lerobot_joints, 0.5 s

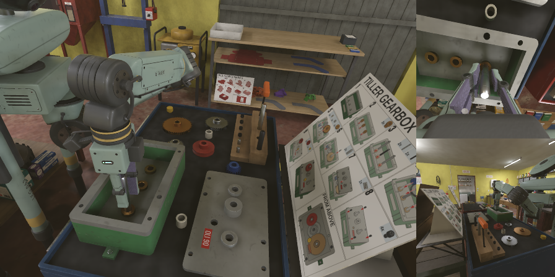R joints -13 116 61 115 54 102 72, 434 -290 82, 0 0 -100, -7 -100 0, 24. Torso joints 600. Base. Camera 558 -651 480, 9 81 -58, 100 -7 6
{"j1.pos": -13.1, "j2.pos": 115.9, "j3.pos": 61.0, "j4.pos": 114.8, "j5.pos": 53.6, "j6.pos": 102.3, "j7.pos": 71.6, "grip.pos": 20, "t1.pos": 599.8, "forward.pos": 0.0, "left.pos": 0.0, "turn_left.pos": 0.0}

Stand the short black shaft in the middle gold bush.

{"j1.pos": -11.5, "j2.pos": 120.9, "j3.pos": 55.9, "j4.pos": 104.6, "j5.pos": 49.1, "j6.pos": 109.6, "j7.pos": 74.0, "grip.pos": 20, "t1.pos": 599.9, "forward.pos": 0.0, "left.pos": 0.1, "turn_left.pos": 0.0}
